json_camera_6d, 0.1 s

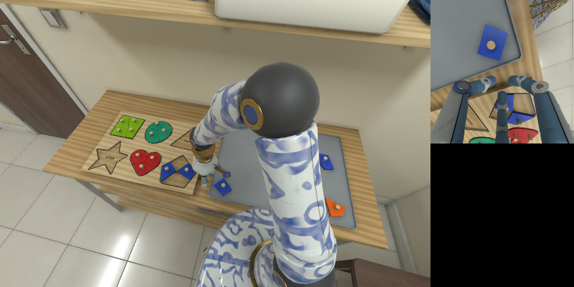R -35 127 760, 0 57 82, -90 36 -25, 26, tips 0 -21 147, 18 11 147, -18 10 146. Base. Camera 1526, 0 -57 -82
{"arm": {"position": [-0.035, 0.127, 0.760], "rotation": [0.435, 0.738, -0.516, -0.901, 0.358, -0.247], "gripper": 0.026, "thumb": [0.000, -0.021, 0.147], "index": [0.018, 0.011, 0.147], "middle": [-0.018, 0.010, 0.146]}, "base": [0.000, 0.000, 0.000]}

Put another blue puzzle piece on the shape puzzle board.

{"arm": {"position": [0.009, 0.137, 0.752], "rotation": [0.146, 0.808, -0.571, -0.989, 0.120, -0.083], "gripper": 0.026, "thumb": [0.000, -0.020, 0.146], "index": [0.018, 0.011, 0.146], "middle": [-0.018, 0.010, 0.146]}, "base": [0.000, 0.000, 0.000]}
